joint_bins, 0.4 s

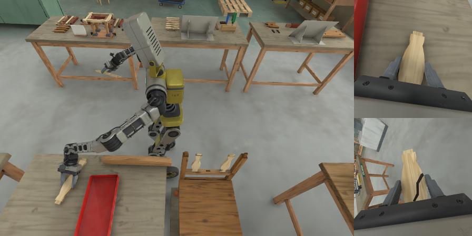R joints 39 90 -52 119 -133 43 98, 479 -403 974, 74 -4 -68, -52 -67 -53, 57. L joints 81 41 -112 58 50 -70 -72, 581 496 857, 22 68 -70, 95 -31 -1, 57. Torso joints 424. Base. Camera 36 885 1870, -10 -63 -77, -99 11 4

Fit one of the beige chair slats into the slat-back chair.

128 128 128 128 128 128 128 109 147 137 122 146 134 118 126 109 128 128 128 128
